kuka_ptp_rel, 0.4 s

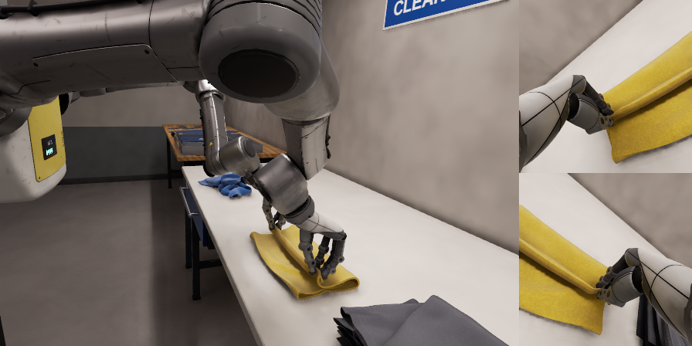R joints 87 57 -105 101 -132 47 -93, 642 -208 869, 1 1 -100, 100 0 1, 0, tips 17 40 135, 27 55 136, 7 56 136, -11 52 132. L joints 96 33 -122 109 37 -56 125, 642 26 869, 1 0 -100, -100 0 -1, 1, tips 17 -40 135, 24 -55 136, 7 -58 137, -11 -52 132. Torso joints 733. Base. Camera 309 -734 1227, 33 91 -24, 94 -33 3

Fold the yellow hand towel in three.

R: PTP_REL {A1 -1.34, A2 0.10, A3 0.28, A4 1.97, A5 -2.75, A6 1.22, A7 2.43}
L: PTP_REL {A1 -1.40, A2 -0.20, A3 -0.01, A4 1.19, A5 -1.90, A6 -1.68, A7 1.45}
L: GRIP(0.0)
